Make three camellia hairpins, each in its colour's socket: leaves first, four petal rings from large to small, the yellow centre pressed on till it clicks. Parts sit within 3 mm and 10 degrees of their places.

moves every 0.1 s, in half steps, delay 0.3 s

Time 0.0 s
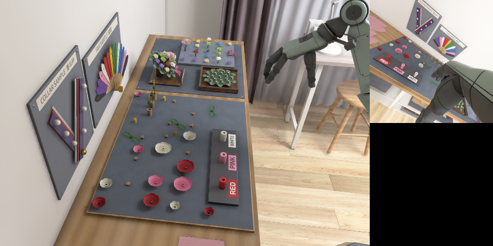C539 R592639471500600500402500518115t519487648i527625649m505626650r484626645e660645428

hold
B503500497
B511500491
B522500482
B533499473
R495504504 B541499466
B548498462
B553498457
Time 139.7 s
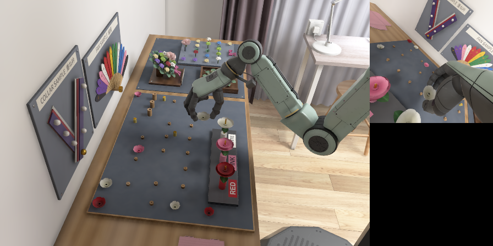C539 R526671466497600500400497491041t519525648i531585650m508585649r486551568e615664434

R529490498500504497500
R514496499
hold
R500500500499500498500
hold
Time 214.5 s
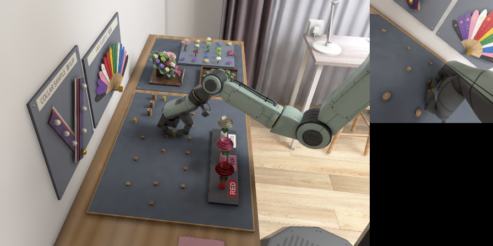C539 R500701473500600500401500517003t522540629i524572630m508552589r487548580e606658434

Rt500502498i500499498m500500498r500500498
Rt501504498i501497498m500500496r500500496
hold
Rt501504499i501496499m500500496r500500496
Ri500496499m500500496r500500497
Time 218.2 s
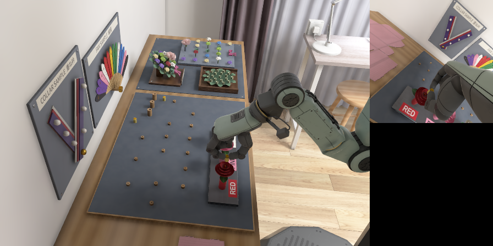C539 R537669411500600500400500509000t522542628i525568630m508554576r486552567e636664417

R498512501
R498510501
R500510500
hold
hold
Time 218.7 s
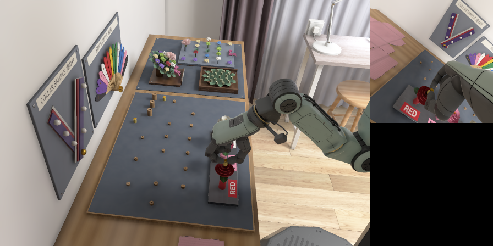C539 R537673411500600500400500509000t522542628i525568630m508554576r486552567e638664417

R500500500
hold
Rt501504499i501496498
Rt500501500i500499500
Rt500499500i500501500
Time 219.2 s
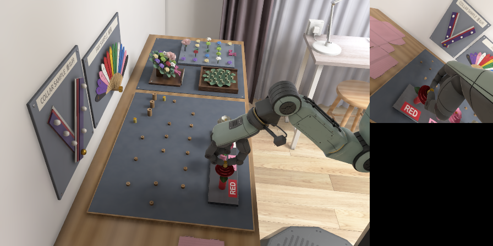C539 R537674411500600500400500509000t522542628i525568630m508554576r486552567e639664417

hold
Rt500499499i500501499
Rt500499500
Rt500497500i499503500
Rt500497500
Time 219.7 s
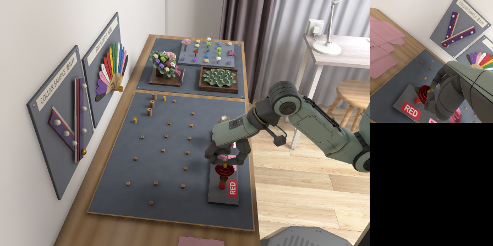C539 R537674411500600500400500509003t522540628i525569631m508554576r486552567e639664417

Ri499504500m500499502r500499502
Rt500500501m500499506r500498506
R500498500m500500507r500499506
R498486501m500500507r500499507
R498474504t500501500m500500507r501499506
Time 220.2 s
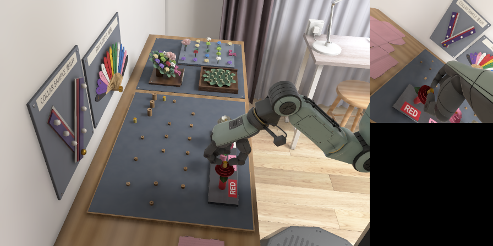C539 R537674411500600500400500509007t522537628i524573630m508554577r486551568e639664417

R495478506502500496500m500500503r501498505
R492490509504500495500m500500503
Rm500500502r500500502
hold
Rm500499502
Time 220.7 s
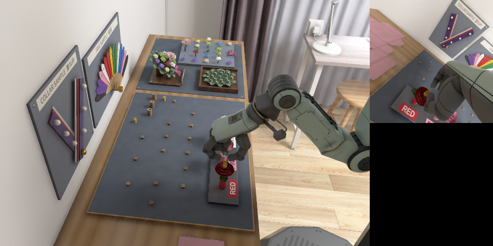C539 R536670412501600501400501509007t522538629i524574630m508553586r487548578e635664417

hold
hold
R491504495
R484506489
R485508491
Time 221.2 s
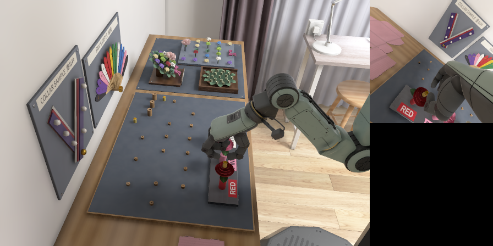C539 R536670412502600501400502509006t522538629i524575630m508552589r487549580e634664417

R495510496
R502512499499500498500
R504514499500500497500
R503520500500500497500
R503524500499500496500t500498502
